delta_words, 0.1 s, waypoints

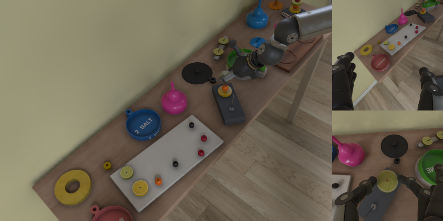R 156 814 803, -44 78 45, 69 -2 73, 42, tips 0 -31 145, 23 92 137, 0 28 147, -23 93 136. L -122 694 120, -18 52 84, 95 32 0, 126, tips 0 76 145, 23 -74 147, 0 -74 147, -23 -74 147. Base. Camera 1816, -7 78 62, 100 9 0

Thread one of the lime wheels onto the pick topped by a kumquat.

R down 35 ccw 1 close 14t500503499i500500500m500496498r500500500 L near 1 tipaway 0 B500500500
